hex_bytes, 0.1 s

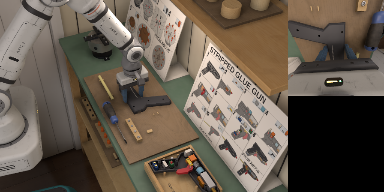R -42 1008 1044, 0 100 0, -89 0 -46, 57. Base. Camera 1035, 0 69 72, 100 0 0

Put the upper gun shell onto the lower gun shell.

82B7FE747800800855925800800800
